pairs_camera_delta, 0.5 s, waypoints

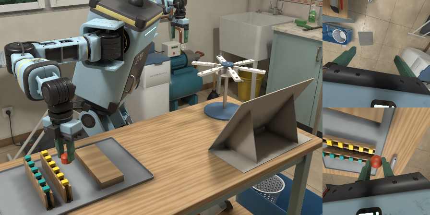R -288 145 1088, 0 91 40, 86 20 -46, 31. L 109 -411 2137, 0 91 42, -57 -35 74, 110. Base. Camera 770, 0 -91 -42

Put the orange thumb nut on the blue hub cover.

R: position x=+137 y=-135 z=+75 rotation rx=+0.5 ry=-30.7 rz=-14.2 grip=-8 | L: position x=+0 y=+0 z=+0 rotation rx=-0.1 ry=+0.0 rz=-0.1 | base forward=+0 left=+0 turn_left=+0.0
